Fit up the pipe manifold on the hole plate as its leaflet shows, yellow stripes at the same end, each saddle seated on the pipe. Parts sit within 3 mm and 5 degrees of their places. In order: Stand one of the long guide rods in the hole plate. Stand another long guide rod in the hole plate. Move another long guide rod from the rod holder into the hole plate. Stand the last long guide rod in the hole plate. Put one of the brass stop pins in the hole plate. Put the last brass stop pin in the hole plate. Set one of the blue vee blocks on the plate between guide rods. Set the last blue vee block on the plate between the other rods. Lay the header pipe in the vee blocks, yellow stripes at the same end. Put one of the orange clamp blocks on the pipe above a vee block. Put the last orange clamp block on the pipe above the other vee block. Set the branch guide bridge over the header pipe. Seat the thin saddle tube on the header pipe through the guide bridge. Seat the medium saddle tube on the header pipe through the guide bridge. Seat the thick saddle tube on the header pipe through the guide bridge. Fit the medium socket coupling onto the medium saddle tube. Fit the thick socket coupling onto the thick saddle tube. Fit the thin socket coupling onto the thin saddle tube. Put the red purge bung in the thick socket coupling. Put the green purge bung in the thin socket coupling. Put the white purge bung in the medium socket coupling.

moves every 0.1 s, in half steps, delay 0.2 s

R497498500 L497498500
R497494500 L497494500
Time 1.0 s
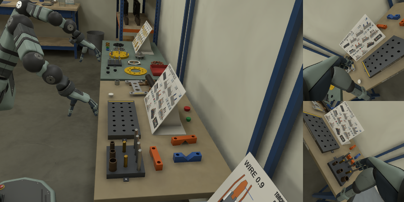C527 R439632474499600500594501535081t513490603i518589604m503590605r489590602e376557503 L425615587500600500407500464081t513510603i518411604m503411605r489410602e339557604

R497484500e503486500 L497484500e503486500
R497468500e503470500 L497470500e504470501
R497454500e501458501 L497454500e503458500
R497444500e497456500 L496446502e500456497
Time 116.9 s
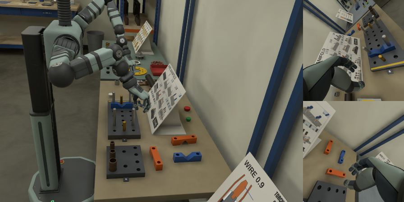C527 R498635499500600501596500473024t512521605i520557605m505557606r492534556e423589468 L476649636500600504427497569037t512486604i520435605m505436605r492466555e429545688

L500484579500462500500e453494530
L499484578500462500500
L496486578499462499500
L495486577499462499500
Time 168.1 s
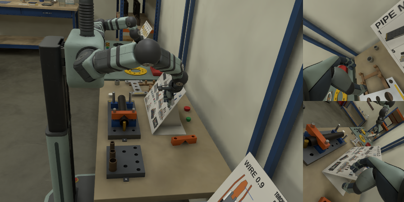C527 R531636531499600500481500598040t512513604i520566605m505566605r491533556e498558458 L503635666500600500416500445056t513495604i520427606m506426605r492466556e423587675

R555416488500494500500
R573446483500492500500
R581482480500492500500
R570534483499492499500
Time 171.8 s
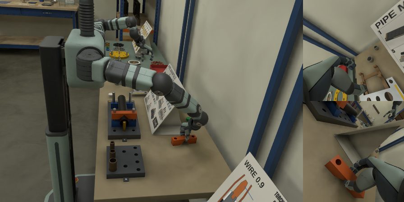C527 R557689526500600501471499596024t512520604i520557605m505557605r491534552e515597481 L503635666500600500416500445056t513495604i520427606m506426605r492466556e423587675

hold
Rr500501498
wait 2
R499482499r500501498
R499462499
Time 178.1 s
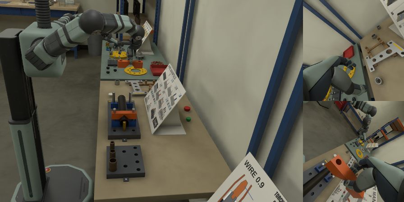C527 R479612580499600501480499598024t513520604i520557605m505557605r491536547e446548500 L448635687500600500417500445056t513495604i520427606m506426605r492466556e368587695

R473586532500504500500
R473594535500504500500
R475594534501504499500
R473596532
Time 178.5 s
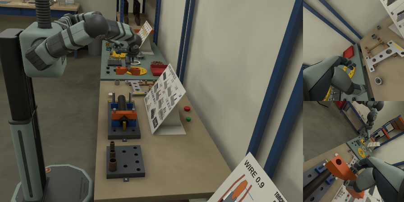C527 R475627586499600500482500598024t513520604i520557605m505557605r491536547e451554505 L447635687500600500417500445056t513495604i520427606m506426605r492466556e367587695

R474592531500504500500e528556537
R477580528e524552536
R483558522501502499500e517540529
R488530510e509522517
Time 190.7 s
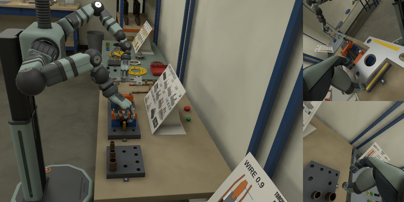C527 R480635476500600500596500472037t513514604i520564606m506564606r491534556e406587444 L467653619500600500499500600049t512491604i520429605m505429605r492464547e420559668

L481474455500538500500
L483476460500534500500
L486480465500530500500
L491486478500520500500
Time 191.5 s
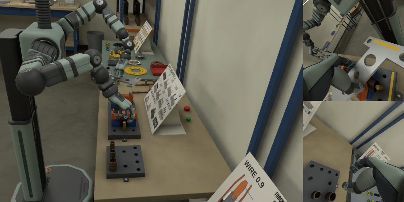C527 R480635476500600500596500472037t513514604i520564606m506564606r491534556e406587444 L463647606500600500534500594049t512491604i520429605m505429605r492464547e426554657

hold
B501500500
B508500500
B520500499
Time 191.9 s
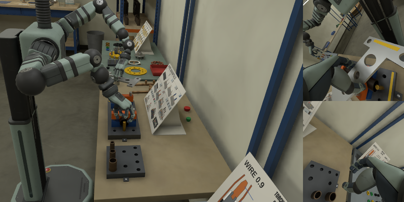C527 R480635476500600500596500472037t513514604i520564606m506564606r491534556e406587444 L463647606500600500534500594049t512491604i520429605m505429605r492464547e426554657

B532500498
B539500497
B541500497
B536500497
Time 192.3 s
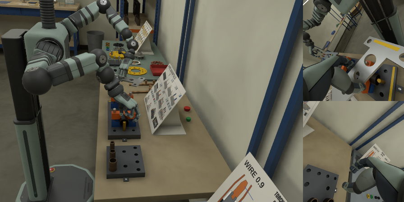C527 R491635477500600500596500472037t513514604i520564606m506564606r491534556e417586446 L474647607500600500534500594049t512491604i520429605m505429605r492464547e437554658

B525500498
hold
hold
hold
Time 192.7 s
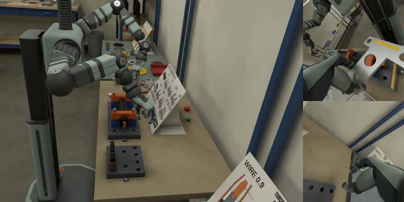C527 R502636478500600500596500471037t513514604i520564606m506564606r491534556e426588447 L486647608500600500535500594049t512491604i520429605m505429605r492464547e448554660

hold
R506502503499500501500
hold
hold
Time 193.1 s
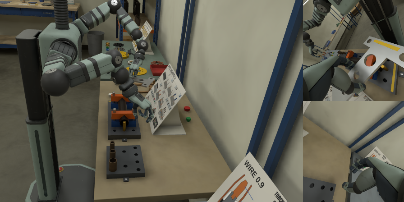C527 R500635478500600500596500471037t513514604i520564606m506564606r491534556e426586447 L484646608500600500535499594049t512491604i520429605m505429605r492464547e448554659

hold
hold
hold
L497498500500502500500
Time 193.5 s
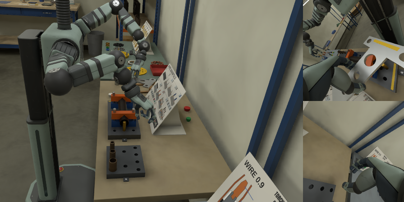C527 R501635478500600500596500471037t513514604i520564606m506564606r491534556e426587447 L484646608500600500535500594049t512491604i520429605m505429605r492464547e448554659

L495502490500510500500
L490506475500522500500
L486510462500532500500
L481512455500538500500
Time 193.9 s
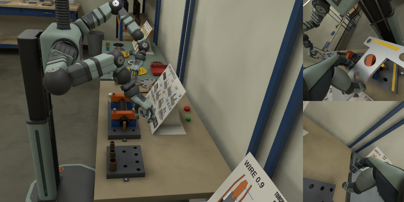C527 R501635478500600500596500471037t513514604i520564606m506564606r491534556e426586447 L484648605500600500545500590049t512491604i520429605m505429605r492464547e450554656

L480512451500540500500
L478512453500540500500
L481512455499540499500
L481514455500540500500
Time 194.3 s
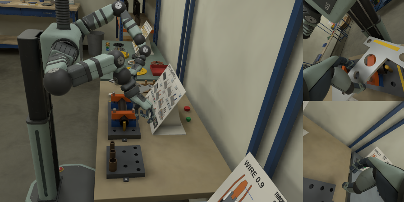C527 R501635478500600500596500471037t513514604i520564606m506564606r491534556e426586447 L481651596500600501566500575049t512491604i520429605m505429605r492464547e456555644

L481514455500540500500
L481512453500540500500
L481512453500540500500
L480512454500540500500
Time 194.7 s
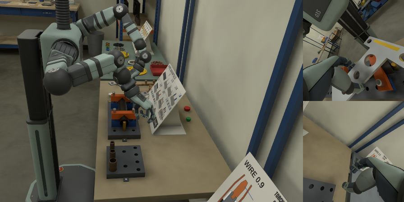C527 R501635478500600500596500471037t513514604i520564606m506564606r491534556e426586447 L477654586500600501585500553049t512491604i520429605m505429605r492464547e460557630

L480512454500540500500
L481512455499538499500
L483510462499532499500
L486508471500526500500
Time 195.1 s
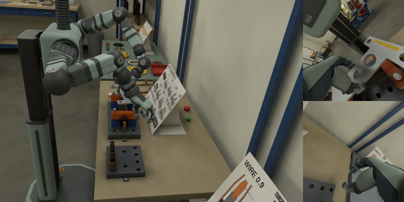C527 R501635478500600500596500471037t513514604i520564606m506564606r491534556e426586447 L474657576500600501596500527049t512491604i520429605m505429605r492464547e461559615

L492504485500514500500
hold
hold
L499496504500500500500
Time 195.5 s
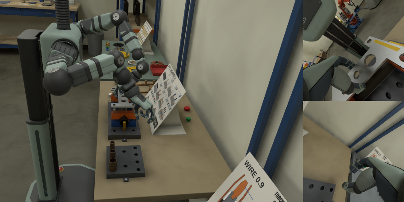C527 R501635478500600500596500471037t513514604i520564606m506564606r491534556e427586447 L473659571500600501599500515049t512491604i520429605m505429605r492464547e460561608

L497496503
hold
L497498500
L499508501
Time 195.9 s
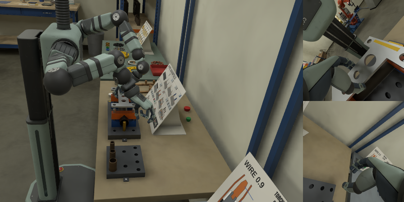C527 R501635478500600500596500471037t513514604i520564606m506564606r491534556e427586447 L473659572500600501599500515049t512491604i520429605m505429605r492464547e460561608

L499520501500498500500
L499528501
L499528501
L497528503
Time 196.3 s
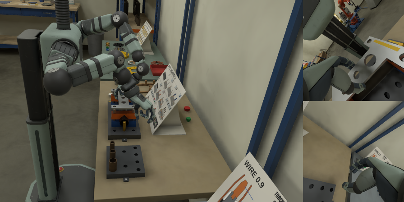C527 R501635478500600500596500471037t513514604i520564606m506564606r491534556e427586447 L473663571500600501599500516049t512491604i520429605m505429605r492464547e461564608

L496524502t503471494i498515499m501515497r500499499
L496514502
hold
hold
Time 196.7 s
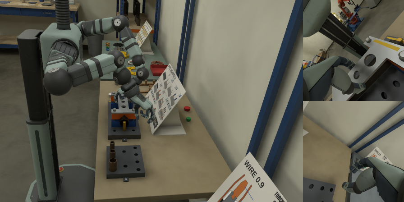C527 R501635478500600500596500471037t513514604i520564606m506564606r491534556e426586447 L473668571500600501599500516049t512491605i519429606m506429605r492464546e462568606

L499502501t501485498i500507499m500508499
Lt500499500i501500500m500501500
Lt500501500i500499500m500499500
hold
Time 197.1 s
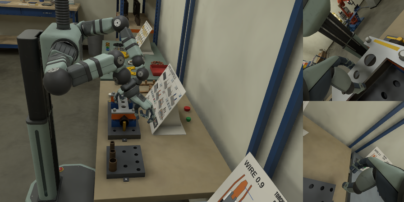C527 R501635478500600500596500471037t513514604i520564606m506564606r491534556e427586447 L473668571500600501599500516051t512492604i520428605m506428605r492464546e462568606

Lt500501500i499500500m500499500
Li500499500
Lt500504500i500495500m500496500r500500501
Lt500507500i500492500m500493500r500501504
Lt500505500i500494500m499495500r500503505
Lt500502500i501499500m499499500r500502506
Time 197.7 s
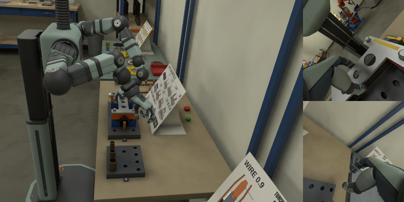C527 R501635478500600500596500471037t513514604i520564606m506564606r491534556e427586447 L473668571500600501599500516059t512495605i519424606m506424605r492464547e462568606

L497488503i501502500m500502500
L497470503i501503500r500500503
L498456511500492500500r500500502
L497450524500480500500t501499500m500501500
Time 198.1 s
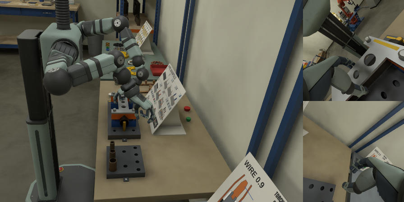C527 R501635478500600500596500471037t513514604i520564606m506564606r491534556e427586447 L473667572500600501599500516065t512499605i520421606m506422605r492466553e462566607

L497458538500468500500i500501500r500500501e500468568
L498472547500462500500e500478579
L498484550500460500500
L496488548500460500500
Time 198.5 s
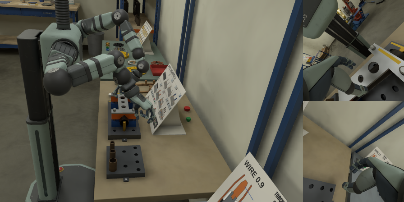C527 R501635478500600500596500471037t513514604i520564606m506564606r491534556e427586447 L473657578500600501594500535062t513498605i520423606m506423605r492466555e461559619

L496488548500460500500
L495490547500460500500
L498490547500460500500
L498490547500460500500
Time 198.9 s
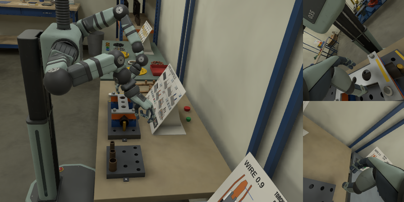C527 R501635478500600500596500471037t513514604i520564606m506564606r491534556e426586447 L473656587500600501582500558062t513498605i520423606m506423605r492466555e459556635

L496490548500460500500
L496490548500462500500
L496488548500462500500
L496490548500460500500
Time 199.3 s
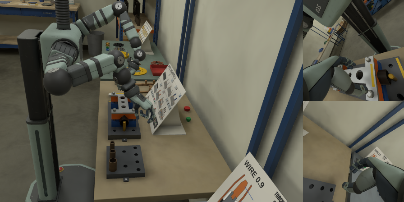C527 R501635478500600500596500471037t513514604i520564606m506564606r491534556e426586447 L472654596499600501561500579062t513498605i520423606m506423605r492466555e454554649

L496490548500460500500
L496490548500460500500e462502562
L498490547499460499500
L496490548499460499500
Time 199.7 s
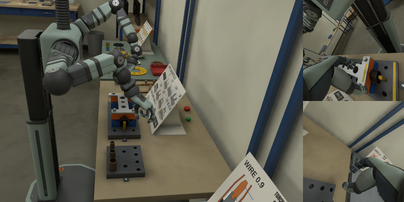C527 R501635478500600500596500471037t513514604i520564606m506564606r491534556e426586447 L472652606499600501537500593062t513498605i520423606m506423605r492466555e446553662

L496490548500460500500
L498490547500460500500
L498490547500462500500
L496490548500462500500
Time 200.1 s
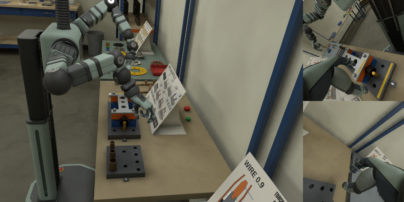C527 R501635478500600500596500471037t513514604i520564606m506564606r491534556e426586447 L472650616499600500508500600062t513498605i520423606m506423605r492466555e435553673

L496490548500460500500
L496490548500460500500
L496490548500460500500
L498490547500460500500
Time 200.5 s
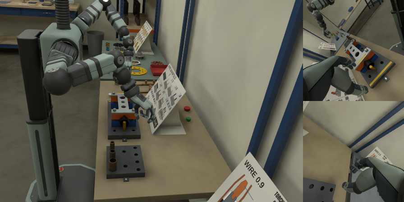C527 R501635478500600500596500471037t513514604i520564606m506564606r491534556e426586447 L471648626500600499476501597062t513498605i520423606m506423605r492466555e424553681

L498490547501460499500
L498490547503460500500
L496490548501460501500e447514522
L498490547500460500500
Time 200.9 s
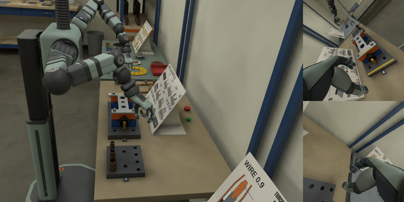C527 R501635478500600500596500471037t513514604i520564606m506564606r491534556e426586447 L471646636500600500449500586062t513498605i520423606m506423605r492466555e412555687

L496490548500460500500
L496488548500460500500
L496490545500460500500
L496492543500462500500e486454477
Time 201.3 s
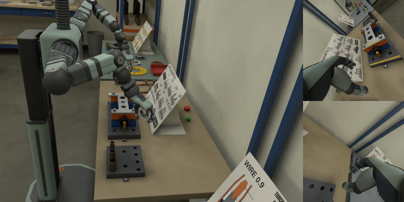C527 R501635478500600500596500471037t513514604i520564606m506564606r491534556e426586447 L471644645500600499429500571062t513498605i520423606m506423605r492466555e401558691

L496490543501464499500e512414449
L498488544503462500500e521410438
L498488544500460500500e518436448
L496490545500460500500e515454457
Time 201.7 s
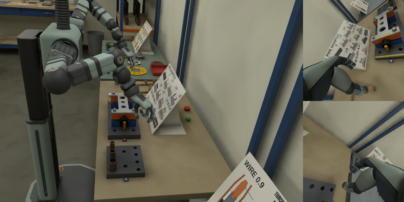C527 R501635478500600500596500471037t513514604i520564606m506564606r491534556e427586447 L471642655500600500411500545062t513498605i520423606m506423605r492466555e401545683

L496490548500460500500e517460461
L496492548500460500500e522464458
L498490547501460499500e529466453
L499490545501460499500e535468450
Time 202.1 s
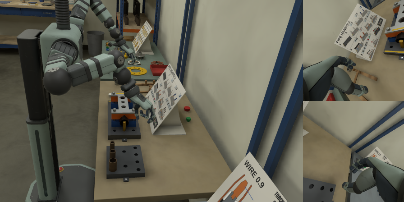C527 R501635478500600500596500471037t513514604i520564606m506564606r491534556e427586447 L470640665500600499402500518062t513498605i520423606m506423605r492466555e404536674

L499490545500460500500e540472450
L496490545500460500500e543476450
L495490547500460500500e549480447
L496490548500460500500e553486445
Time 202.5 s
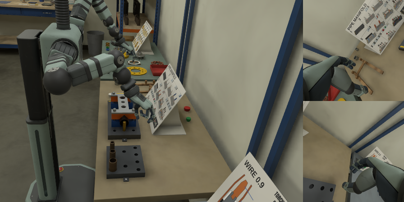C527 R501635478500600500596500471037t513514604i520564606m506564606r491534556e427586447 L470638673500600499400500493062t513498605i520423606m506423605r492466555e411530664

L498490547500460500500e549492450
L498490547501460499500e535496462
L496492543501464499500
L496492537500468500500
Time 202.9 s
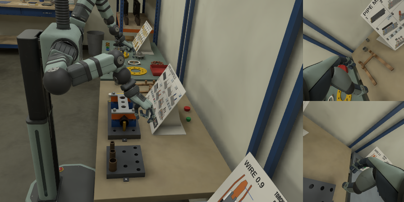C527 R501635478500600500596500471037t513514604i520564606m506564606r491534556e426586447 L470636683500600499407500464062t513498605i520423606m506423605r492466555e420527654

L496494528500476500500
L498496514
hold
hold
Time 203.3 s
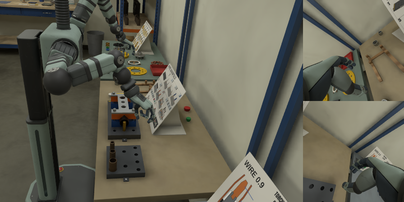C527 R501635478500600500596500471037t513514604i520564606m506564606r491534556e426586447 L470635690501600500416500446062t513498605i520423606m506423605r492466555e422527652

hold
B498501500
B488503501
L496500502 B474507501
B460512502
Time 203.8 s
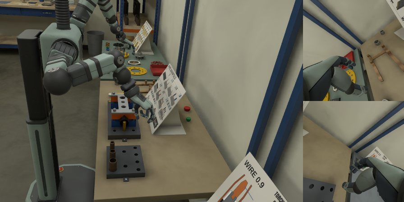C527 R501635478500600500596500471037t513514604i520564606m506564606r491534556e425586447 L470635690500600500416500446062t513498605i520423606m506423605r492466555e421527652

B450515502
B444516503
B445515503
B452514502
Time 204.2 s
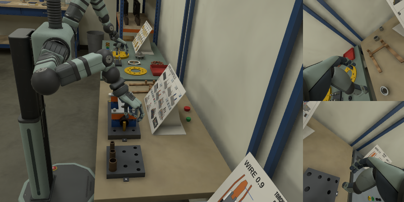C527 R483635481500600500596500472037t513514604i520564606m506564606r491534556e405587450 L451635693500600500416500445062t513498605i520423606m506423605r492466555e400527655

B464510501
B479506501
hold
hold
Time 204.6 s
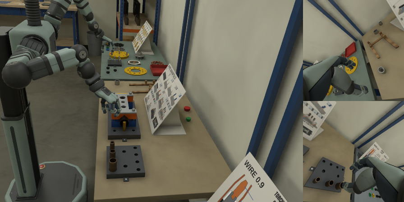C527 R463634485501600500596499472037t513514604i520564606m506564606r491534556e390586453 L429635696501600500416501445062t513498605i520423606m506423605r492466555e384527657

hold
hold
hold
hold
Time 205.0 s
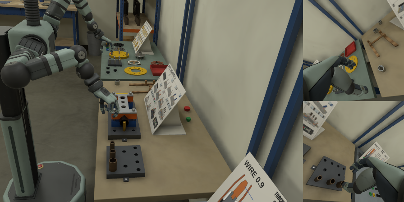C527 R465636485500600500596500472037t513514604i520564606m506564606r491534556e390586453 L432635696500600500417500445062t513498605i520423606m506423605r492466555e384527657

hold
hold
hold
R500520506500498500500i500499500m500499500
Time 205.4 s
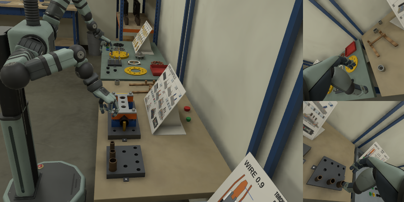C527 R464635485500600500596500472037t513514604i520564606m506564606r491534556e390586453 L430635696501600500417501445062t513498605i520423606m506423605r492466555e384527657

R500544511500494500500t500506500i499496500m500496499r500500499
R499568516500492500500t500501500i500498500m500498500r501500500 L494498500
R502580518500490500500t500504499i500497499m500497499
R504590520500488500500t500499500i500500499m499500500
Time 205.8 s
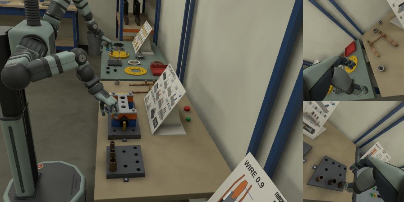C527 R465641486500600500597500475032t513517604i520562606m506562605r491534555e390588453 L431635696500600500417500445062t513498605i520423606m506423605r492466555e384527657

R506590520499488499500i500501500
R505590521499490499500m500501500r499500500
R505584521501490499500
R504572517501490499500
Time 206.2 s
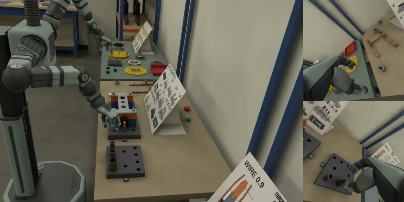C527 R466662491499600499599501483032t513517604i520562605m505561605r492534555e394586454 L431635696500600500417500445062t513498605i520423606m506423605r492466555e384527657

R502554513
R500528508500496497500
R499508504
hold
